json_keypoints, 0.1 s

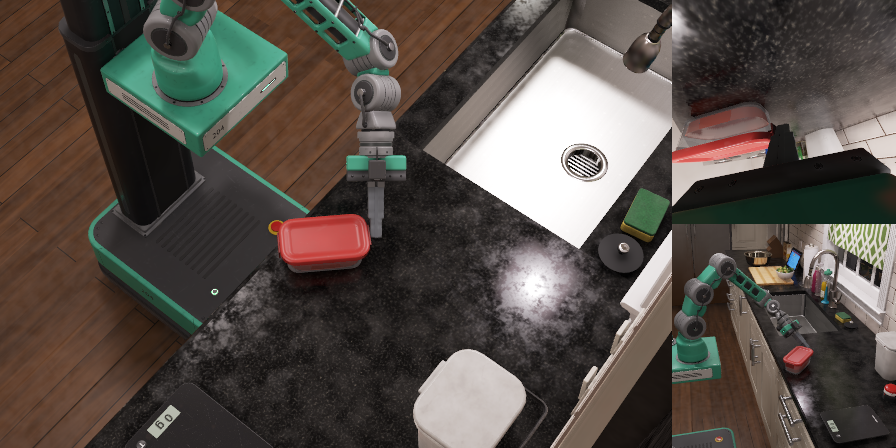R 612 -70 974, 51 -63 -59, 77 63 0, 0. Camera 1107 -859 2531, -31 41 -86, 78 62 2
{"arm": {"points": [550.6, 5.4, 1044.2, 604.2, -76.1, 973.7, 619.7, -63.4, 973.7]}}

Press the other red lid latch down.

{"arm": {"points": [549.8, 4.0, 1043.5, 603.4, -77.4, 972.9, 618.9, -64.8, 972.9]}}
